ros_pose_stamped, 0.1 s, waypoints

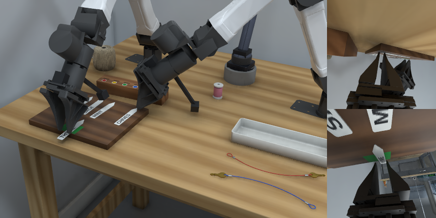R 569 -189 28, 65 10 -76, -16 99 0, 25. L 369 -113 28, 33 -71 -62, 91 40 3, 10. Camera 1145 485 556, -73 -49 -48, -57 82 2
right_pose: {position: {x: 0.5694, y: -0.1892, z: 0.0282}, orientation: {x: -0.073, y: 0.934, z: 0.029, w: 0.348}}
right_gripper: {position: 0.0247}
left_pose: {position: {x: 0.3687, y: -0.1134, z: 0.0277}, orientation: {x: 0.497, y: 0.751, z: -0.227, w: 0.370}}
left_gripper: {position: 0.0104}

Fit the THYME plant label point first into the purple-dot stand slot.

right_pose: {position: {x: 0.5700, y: -0.1889, z: 0.0257}, orientation: {x: -0.070, y: 0.936, z: 0.029, w: 0.344}}
left_pose: {position: {x: 0.3681, y: -0.1134, z: 0.0278}, orientation: {x: 0.498, y: 0.752, z: -0.226, w: 0.368}}
left_gripper: {position: 0.0106}
